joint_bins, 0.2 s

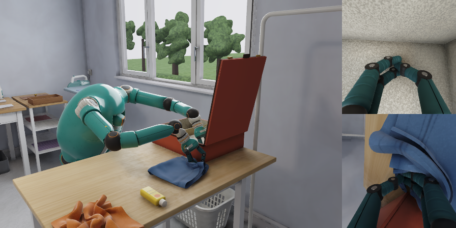R joints 82 56 -41 84 -127 68 36, 723 -231 29, 59 10 -80, -80 -5 -59, 0, tips 0 2 142, 12 13 146, -12 16 149. L joints 105 29 -64 60 -117 60 -67, 723 -41 20, 47 -30 -83, -54 -84 -1, 0, tips 0 -2 141, 12 -3 144, -12 10 136. Torso joints 358. Base. Camera 951 -1545 624, -28 93 -25, 96 28 -1

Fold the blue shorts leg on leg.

128 128 128 127 129 127 127 1 128 128 128 128 128 128 128 128 128 128 128 128 128 128 128 128 1 128 128 128 128 128 128 128 128 128 128 128 128 128
